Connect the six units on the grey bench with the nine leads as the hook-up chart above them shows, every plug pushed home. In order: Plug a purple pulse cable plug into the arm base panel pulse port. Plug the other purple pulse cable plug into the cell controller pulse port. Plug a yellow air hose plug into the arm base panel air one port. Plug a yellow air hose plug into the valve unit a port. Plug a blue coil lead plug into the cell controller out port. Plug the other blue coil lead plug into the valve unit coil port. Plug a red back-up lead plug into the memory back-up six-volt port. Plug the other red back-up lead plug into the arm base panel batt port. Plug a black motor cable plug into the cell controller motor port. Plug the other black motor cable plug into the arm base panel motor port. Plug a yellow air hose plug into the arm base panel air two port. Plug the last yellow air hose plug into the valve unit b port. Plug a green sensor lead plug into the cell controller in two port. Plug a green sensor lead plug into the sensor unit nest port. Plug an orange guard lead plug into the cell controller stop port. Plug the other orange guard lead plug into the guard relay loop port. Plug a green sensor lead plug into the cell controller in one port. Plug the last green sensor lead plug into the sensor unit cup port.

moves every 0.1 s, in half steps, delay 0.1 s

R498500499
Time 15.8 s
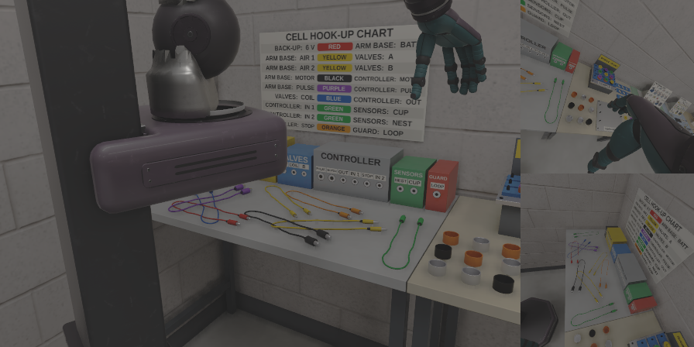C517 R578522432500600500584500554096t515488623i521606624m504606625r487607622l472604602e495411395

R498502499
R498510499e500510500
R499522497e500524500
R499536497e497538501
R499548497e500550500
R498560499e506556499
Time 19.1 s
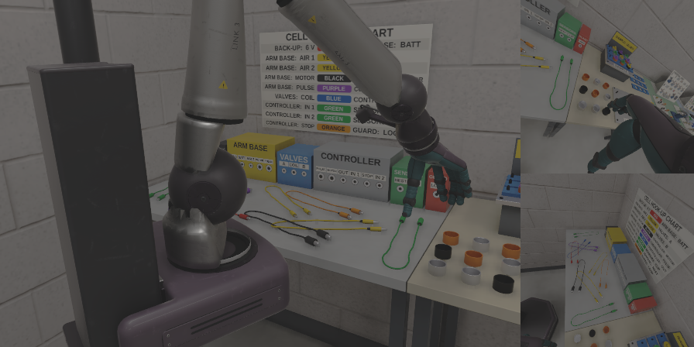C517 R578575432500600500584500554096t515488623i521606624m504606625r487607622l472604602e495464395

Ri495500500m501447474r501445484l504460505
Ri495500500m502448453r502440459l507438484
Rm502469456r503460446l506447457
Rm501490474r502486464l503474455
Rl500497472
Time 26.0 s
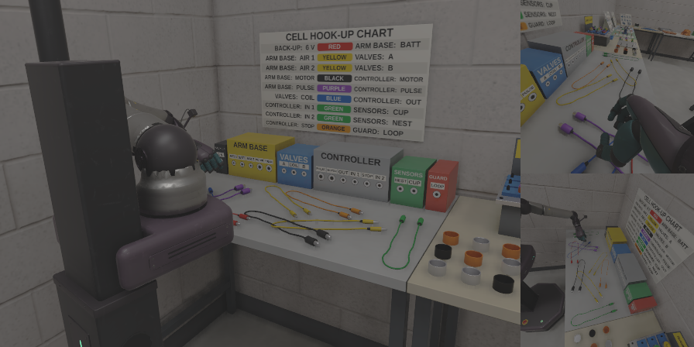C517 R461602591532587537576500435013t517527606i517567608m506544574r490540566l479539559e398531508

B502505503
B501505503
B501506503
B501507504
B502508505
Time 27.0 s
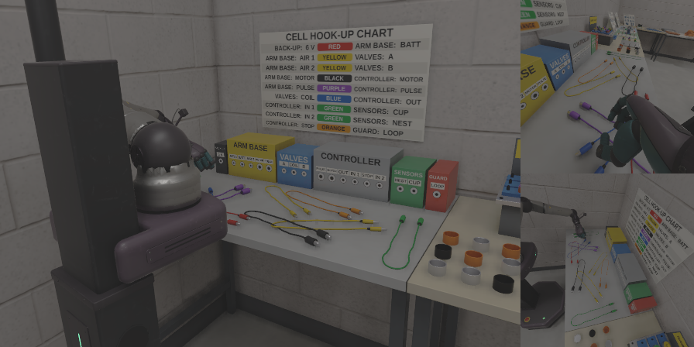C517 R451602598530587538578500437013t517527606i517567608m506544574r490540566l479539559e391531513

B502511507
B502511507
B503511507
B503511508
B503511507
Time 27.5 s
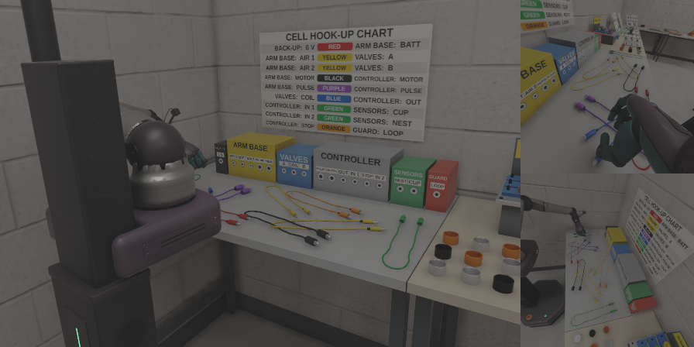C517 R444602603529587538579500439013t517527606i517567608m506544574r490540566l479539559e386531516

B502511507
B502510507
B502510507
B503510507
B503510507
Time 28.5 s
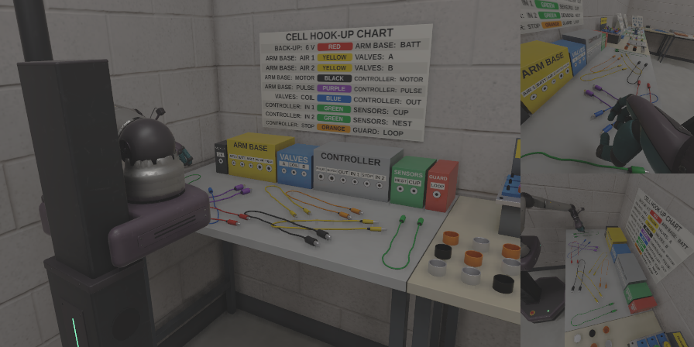C517 R430602612528587540582500443013t517527606i517567607m506544574r490540566l479539559e376531522

B501506504
B501505503
B501505503
B501504503
hold
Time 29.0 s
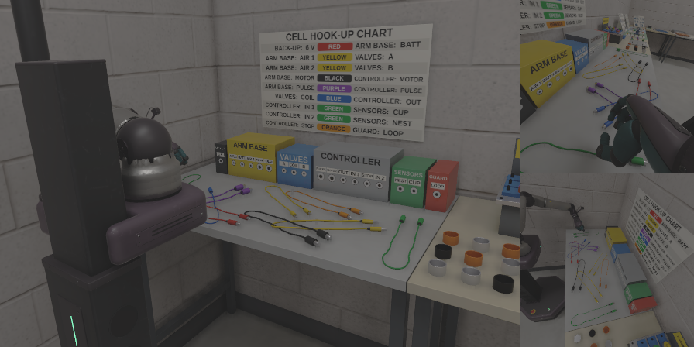C517 R426602614527587540583500444013t517527606i517567607m506544574r490540566l479539559e374531523

B501501501
hold
hold
hold
hold
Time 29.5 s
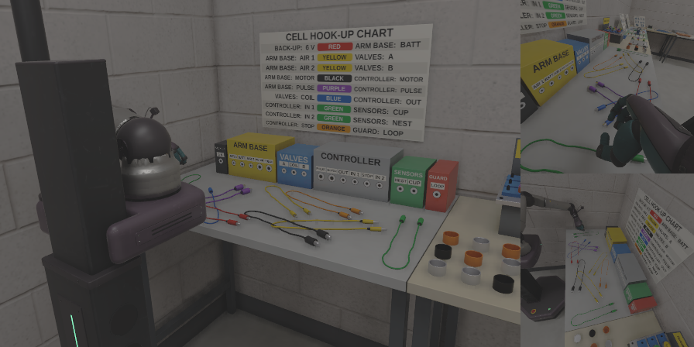C517 R425602614527587540583500444013t517527606i517567607m506544574r490540566l479539559e373531524

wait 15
R526502498500506500500
R554504496500510500500
R592506498500518500500
R616506498500522500500
R632504496500526500500
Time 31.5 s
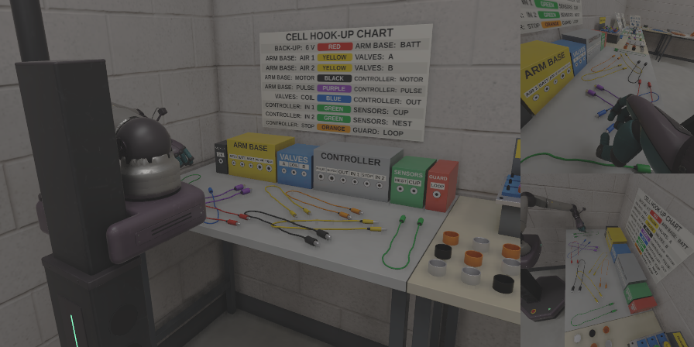C517 R436603614530588538579500438013t517527606i517567608m506544574r490540566l479539559e377532528

R637502495500528500500
R639504497500530500500
R639510497500530500500
R629530497500528500500
R612548497502524501500
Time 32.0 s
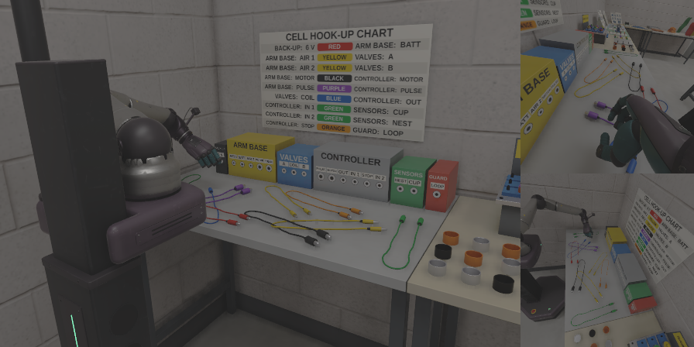C517 R464605614537588531565500424013t517527606i517567607m506544574r490540566l479539559e391534540

R578560496502518501500
R547558496503512499500
R519542496
R507522497
R502508497500500500500
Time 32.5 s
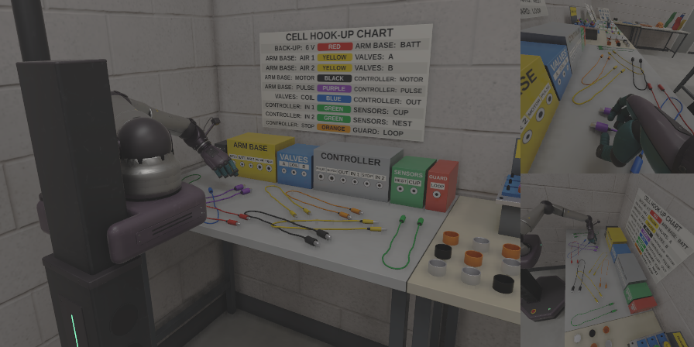C517 R474615614539587529558500419013t517527606i517567607m506544574r490540566l479539559e398541546

hold
hold
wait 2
R506514495500496500500
R514532490500492500500
R522548486500488500500
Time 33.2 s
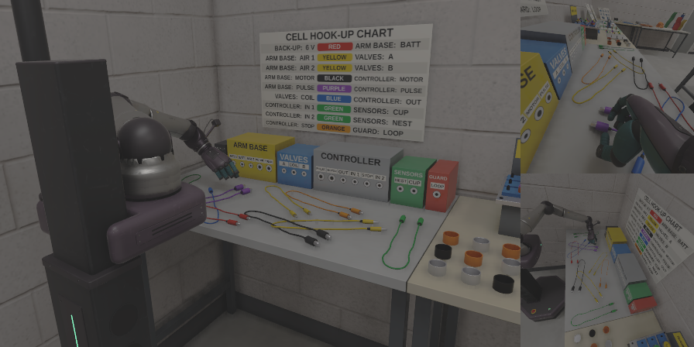C517 R475617613539588529560500420013t517527606i517567607m506544574r490540566l479539559e399542546

R523554484500488500500
R519548487500490500500
R512542489
R507534493500496500500
R503528495
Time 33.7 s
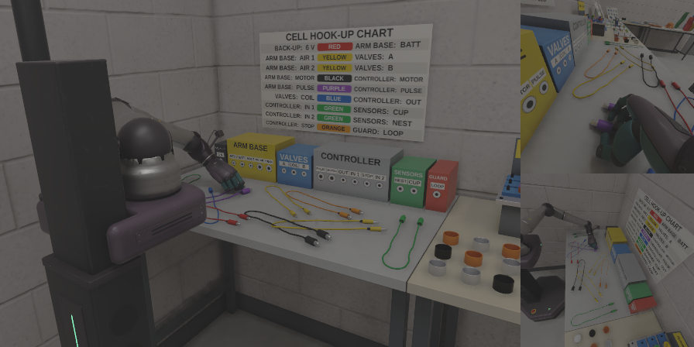C517 R478627612537588531564500423013t517527606i517567607m506544574r490540566l479539559e398546546

R502518497
hold
hold
R501504498
Rt499500500
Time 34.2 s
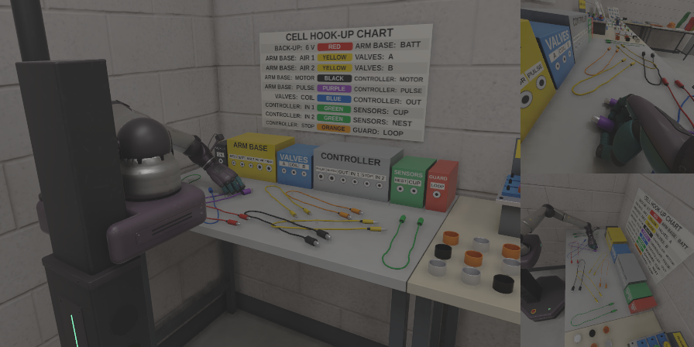C517 R478628612537588531565500424013t518527606i517567607m506543574r490540566l479539559e399547546

Ri500500501
R501500498t500505500i501496500
R502496497e495506497
R502494497i500495500
Ri500495500
R499494497i499500500
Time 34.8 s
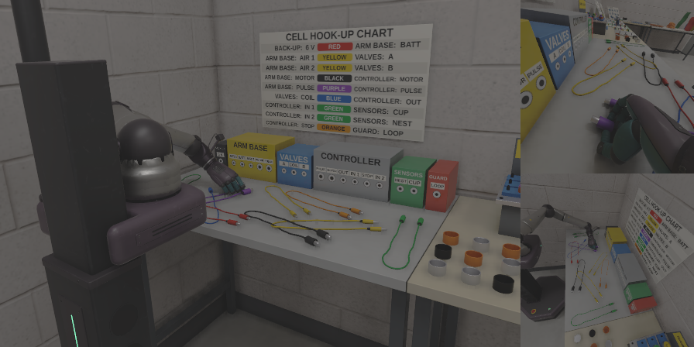C517 R478628611537588531565500424007t518531606i518563608m506543574r490540566l479539559e398548546

Rt500500499i501497499
Rt500504498i501494497m500500497r500500497l500500498
Rt501507497i502491496
Rm500500497r500500497l501500497
Rt501507497i501492497m500500497r500500497
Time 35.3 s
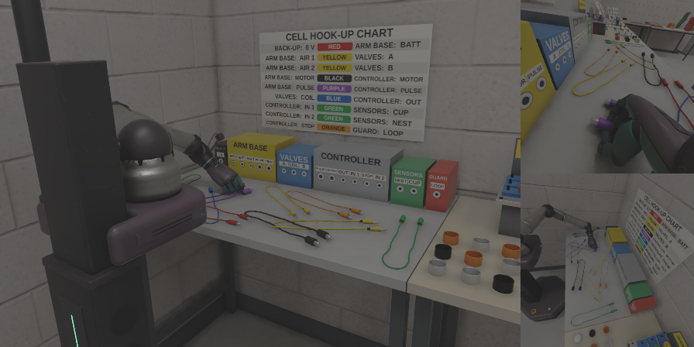C517 R478628611537588531565500424005t518532606i519560607m506543571r490540563l479539557e398548546

Rm500500497r500500497l501500498
Rt500507497m500500497r500500497l500500498
Rm500500497r500500497l500500498
hold
R501496498t501509496i502490495m500500497r500501498l500501498
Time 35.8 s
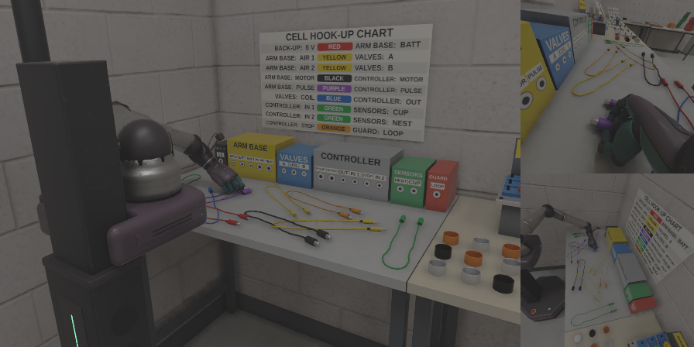C517 R478628612537588531565500424005t518532606i518561608m506543567r491540559l479540554e398548546

R501478498t502515492i503485491m500501498
R502456497t502518490i504482489m500501498r499501498l500501498
R506430495499496502500t502519490i503481489m500501498
R512412489498492503500r499501499l500501499
R526398484495486507500r500501499l500501499
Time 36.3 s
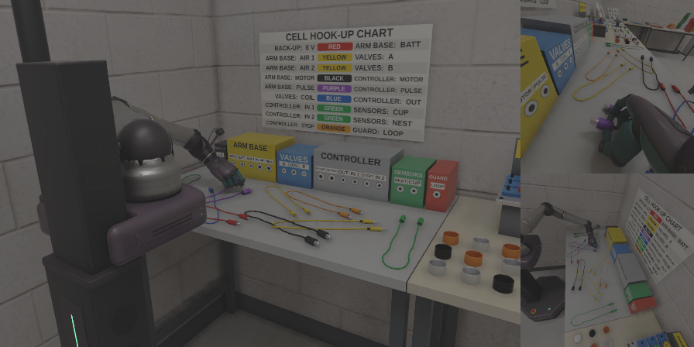C517 R479619611536588531566500425004t517533605i519560608m506545563r490541557l479541552e397542545

R542394475493482507500
R565410462492480509500
R588434451492480509500r500502499
R600462443492480509500
R602478442491482506500
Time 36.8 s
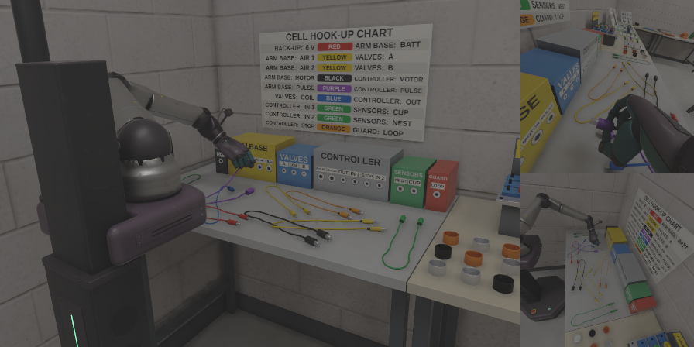C517 R491604605526591531575501434004t517533606i519560608m506545563r490543556l478542551e401525543

R587486448492484504500
R566488461495488504500
R542492475
hold
hold
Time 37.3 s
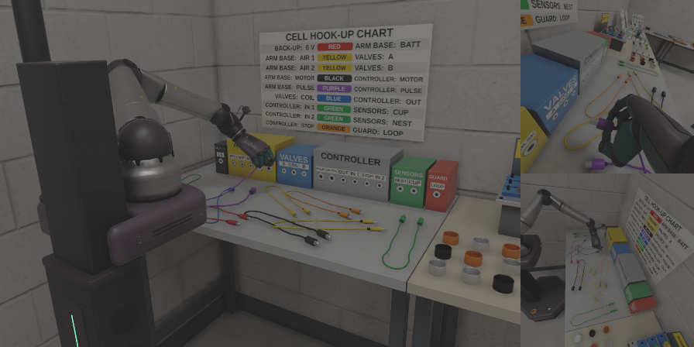C517 R504602598522593529580500440004t517533606i519560608m506545563r490543556l478542551e408519544

hold
hold
B501504503
B505514509
B508524516
B509527518
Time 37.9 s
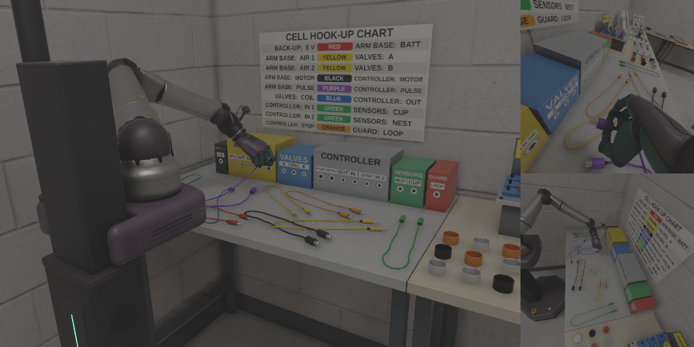C517 R500602601521593530581501441004t517533606i519560608m506545563r490543556l478542551e403519548

B506518512
hold
hold
hold
hold
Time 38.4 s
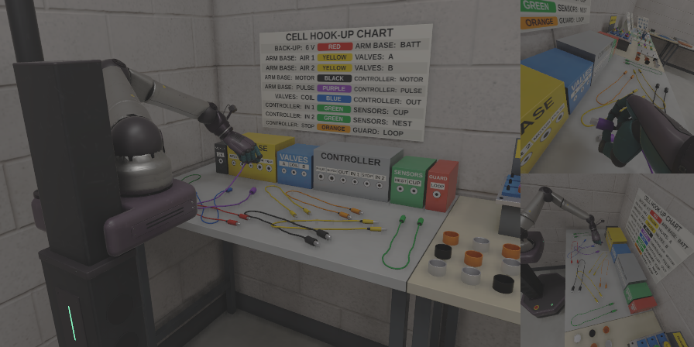C517 R492602608520593530582500443004t517533606i519560608m506545563r490543556l478542551e398519551

hold
Rt504518490
hold
hold
hold
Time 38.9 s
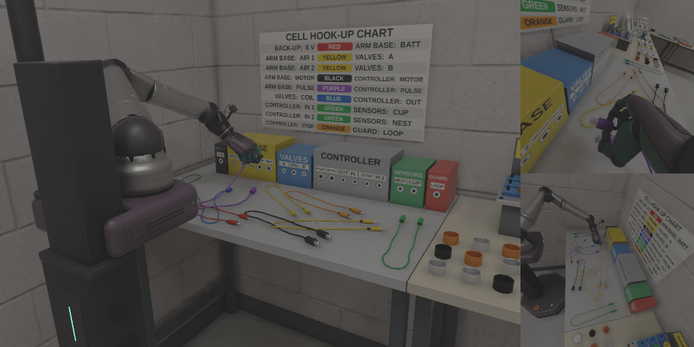C517 R492602609520593530582500443004t518533606i519560608m506545563r490543556l478542551e398519551

R505518503
R508538510
R513562519
R519572525
R521564529500498500500
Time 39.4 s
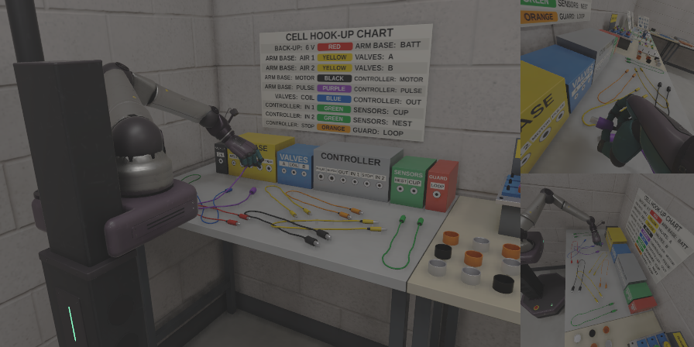C517 R493608611520593530582500443004t519533605i519560608m506545563r490543556l478542551e401525554

R521548526
R515526520
hold
hold
hold
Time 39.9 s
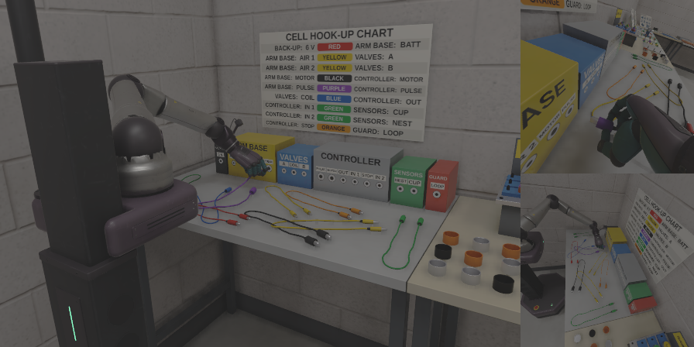C517 R496616616520593530583500444004t519533605i519560608m506545563r490543556l478542551e404531557

hold
hold
hold
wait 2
R512500514500502500500
R523502530500504500500
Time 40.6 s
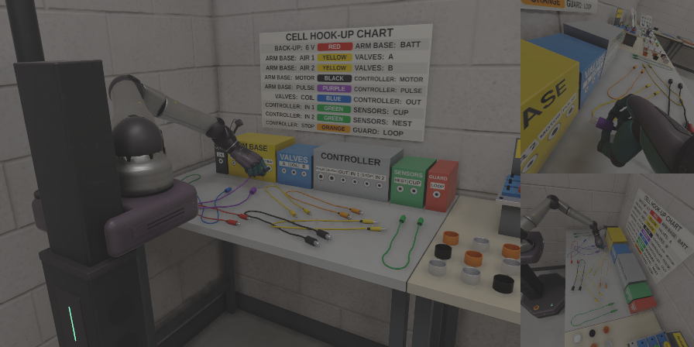C517 R496616616520593530583500444004t519533605i519560608m506545563r490543556l478542551e405531557

R534504543500506500500
R532504544
R525502534
R517500521
R509498511
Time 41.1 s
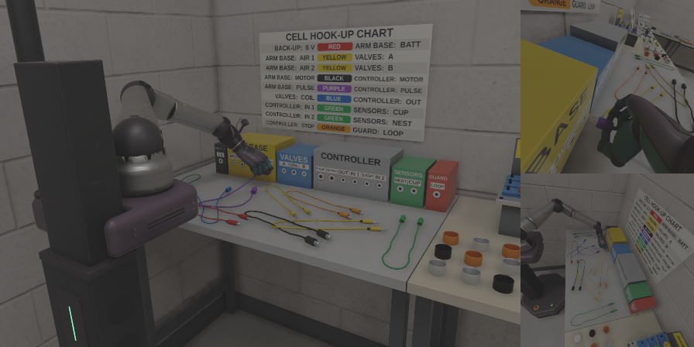C517 R502617623521593529581500442004t519533605i519560608m506545563r490543556l478542551e413536561

R507498507
R505498506
R505498506
R504496505
R504496505
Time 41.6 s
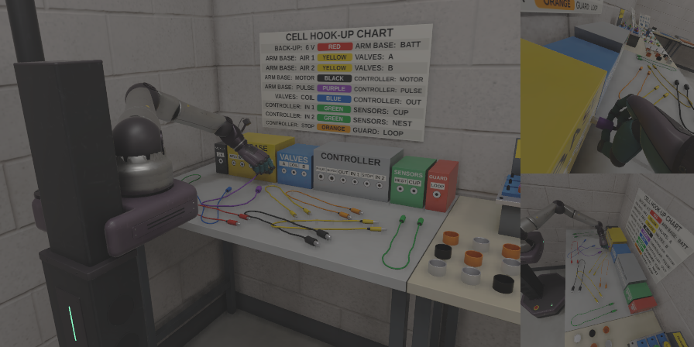C517 R503617625521593529581500442004t519533605i519560608m506545563r490543556l478542551e415537561

Rt502518491i504481487
hold
hold
hold
R504498505500502500500t503520489i505479486
R506496509500504500500t503521489i505479485
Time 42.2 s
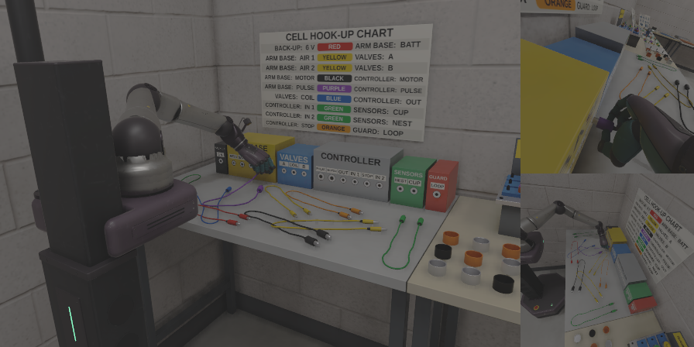C517 R503617626521593529581500442004t518533605i518560608m506545563r490543556l478542551e415538561

R508496513500506500500
R507496515
R507496515502504501500
R507496515
R507494517
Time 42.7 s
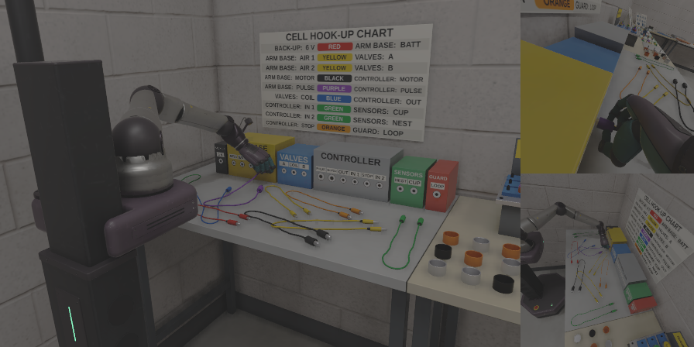C517 R504617627522593528579500439004t517534605i518560608m506545563r490543556l478542551e418539562

R506494519
R505496518
R504498515
R505500513t504521488i505479486
R508498513
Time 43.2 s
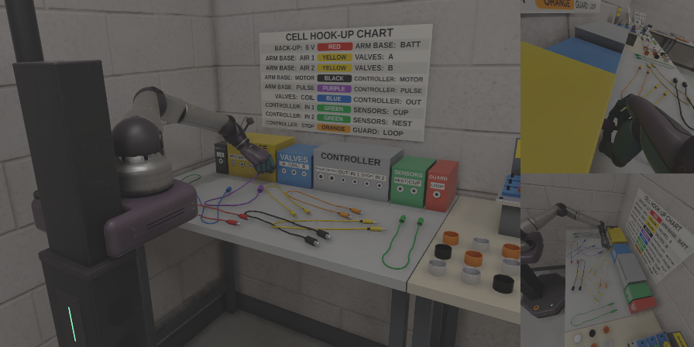C517 R505617628522593528578500438003t516534605i518560608m506545563r490543556l478542551e420540563

R508496510
R508494510502498497500
R503496502512494489500
R501498496523490482500
R500498493521490483500
R501498496
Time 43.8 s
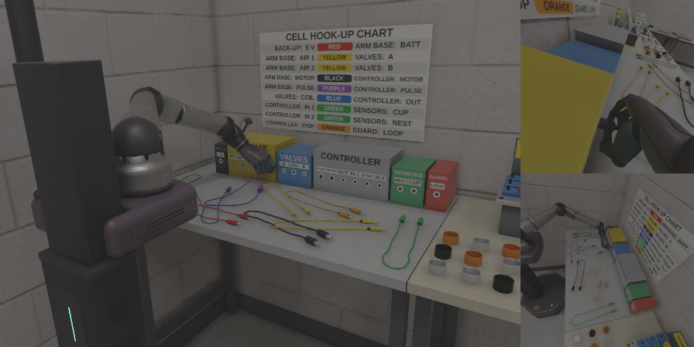C517 R505617628526590535580500440003t517534605i518560608m506545563r490543556l478542551e413540561

hold
hold
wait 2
Rt501511495i502488494
R502496497t499500500i500499500
Rt500498500i500502500
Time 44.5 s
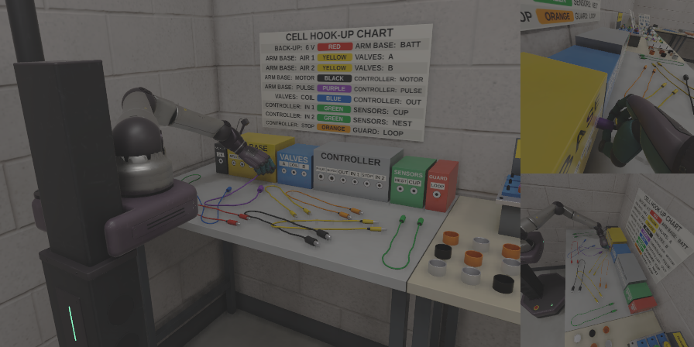C517 R505617628528588539581500442004t517533606i518561608m506545563r490543556l478542551e411540561

Rt500496500i500503499
Rt500492500i499507499m500499503r500499502l500499501
Rt500492501i499507499m500500506r500497503l500499503
R499498497t500495501i499504500m500500506r500499505l500499503
Rt500499500m500500506r500499503l501499506
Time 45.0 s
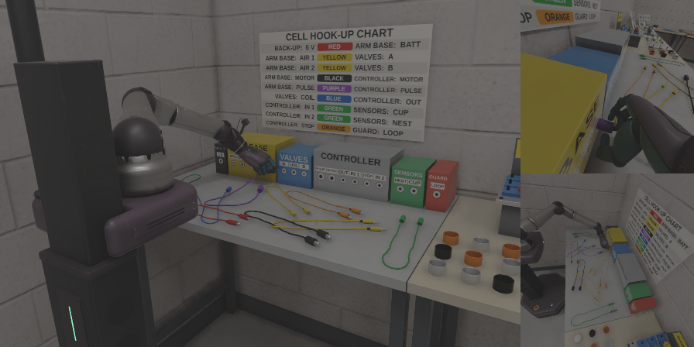C517 R505617628528587539581500442017t517524606i517569607m506544568r490541559l478541553e411540561

Rt500501500i500499500m500499505r500501505l501499505
R499496497m500499504r500499505
R497486493t500501500m500500503r500499505l500499502
R496466488m500500504
R486442471502492501500t500502500i500498500m500500502
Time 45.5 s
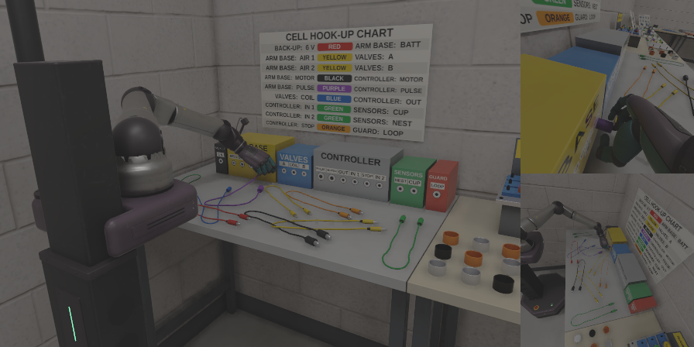C517 R505616628528588539581500442015t517525606i517568608m506543574r490540566l479539559e411539561

R473424447502480501500t501505498i501495498m500500498r500500498l500500499
R465434417500468500500t500502499i500498499m500500499r499500500l501500500
R463460392500460500500t501506498i501495498m500500497r500500498l501501499
R470508389500456500500t500498501i500502501m500500501r500500501l500500501
R478560409500456500500l500500501
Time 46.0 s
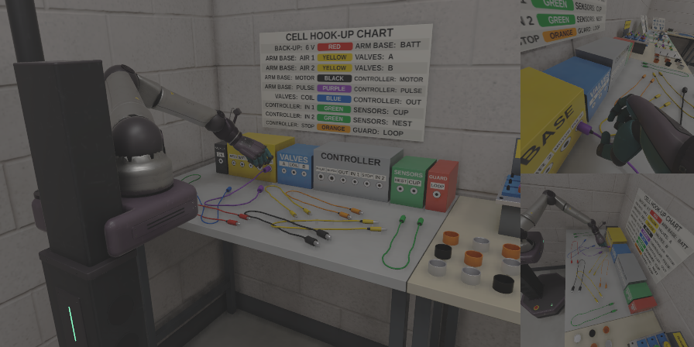C517 R499606613520587545591500459008t518530605i518564606m506543572r490540565l479539558e401519552

R485588438498464499500
R491592464498476499500
R495568482500486500500
R498538492
R499516494
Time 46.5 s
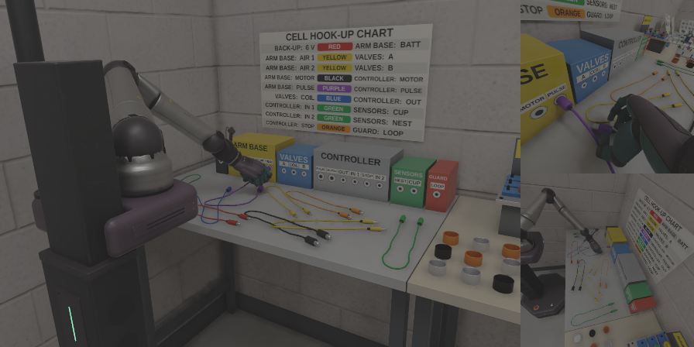C517 R496621606512588547597500476013t517527606i518567607m506543574r490540566l479539559e403521553

hold
hold
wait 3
R507512497500494500500
R512526496500488500500t500505500i500496500
R513536495
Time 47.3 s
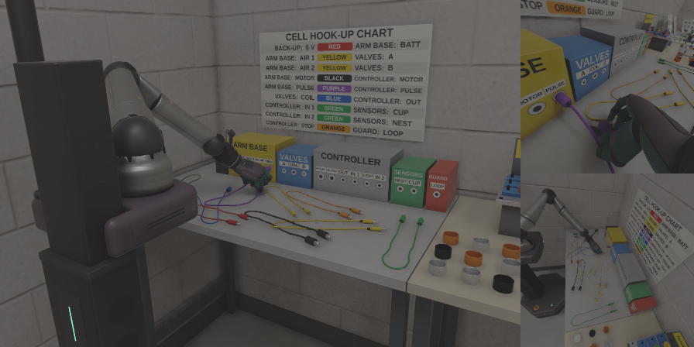C517 R496622606511588547597500477013t517527606i518567607m506543574r490540566l479539559e404521554

R509536494i500496500
R502526497i500496500
Rt500501500i500501500
Rt500498500i500499500
Rt500502499i501496499m500500499r500500499l500500499
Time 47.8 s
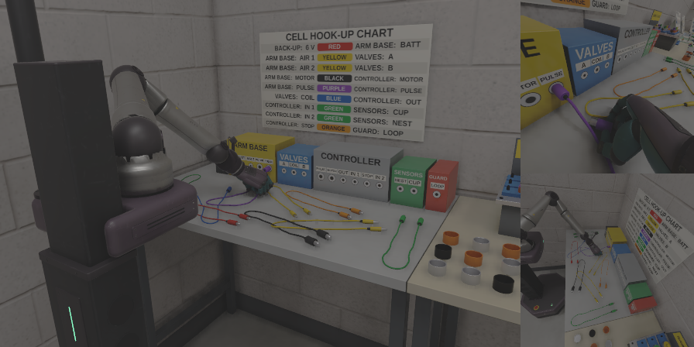C517 R498628605509588547598500481007t518532606i518563607m506543574r490540566l479539559e407524556

Rt500505497i501492497m500500497r500500497l501500497
Rt500507497i502492497
R499500497i501492497m500500497r500500497
Rt500507498m500500497r500500497l501500497
Rm500500497
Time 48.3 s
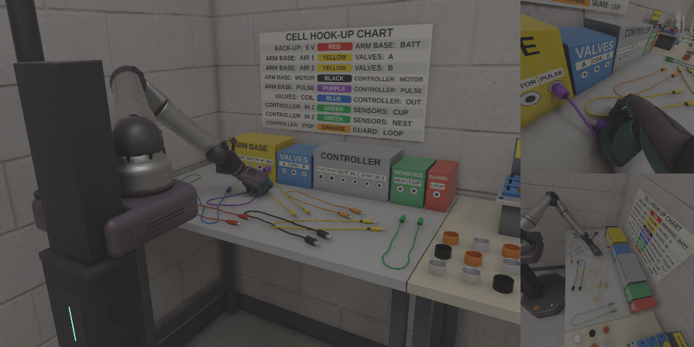C517 R498628605509588547598500481005t518532606i518561607m507543570r490540563l479539557e407524556

Rt500507497m500500497r500500497
Ri502492496m500500497r500500497l500500498
hold
R502488497t500512494i502487493m500500497r500501498l500501499
R502466497t501518490i503482489m500501498l500501499
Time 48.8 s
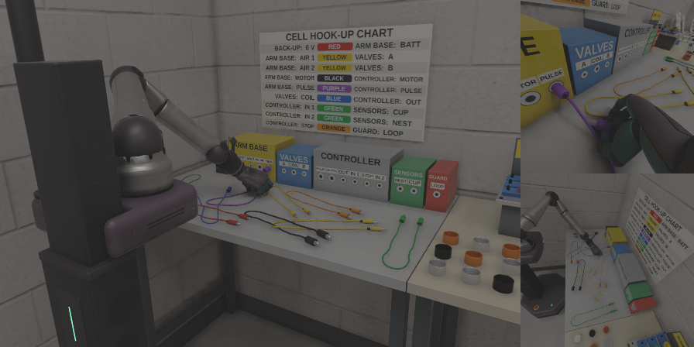C517 R498628605509588547598500481005t519532606i518561608m507543566r491540558l479539553e407524556

R508440496500502500500t501519490m500501498
R516416491500506500500i504481489r499501499l500501499
R530402485500514500500m500501499
R548394477500520500500l500501499
R570404466500524500500i504481488r500501499l500501499
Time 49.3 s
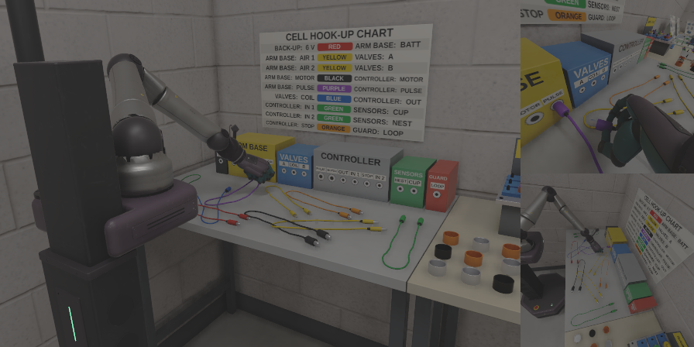C517 R502613603512588547597500475005t518533606i518561608m507545563r490541557l478541552e407513552

R591426456497526501500
R609454449497526501500
R619476444497526501500r500501499
R622494444500526500500
R623510442500526500500
